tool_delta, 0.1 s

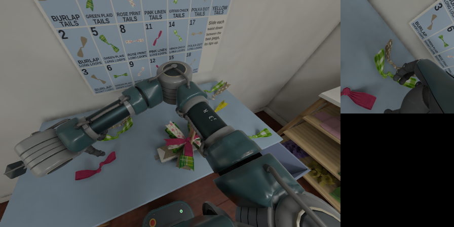R -267 418 205, 17 98 10, -42 -2 91, 57, tips 14 11 125, 24 82 126, 7 83 126, -10 40 66, -21 39 60. Base. Head -17 49. Camera 1407, 0 75 66, 100 0 0

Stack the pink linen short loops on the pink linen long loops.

R515497543502501504499t500500500i500499500m500499500l500500500 B500500500
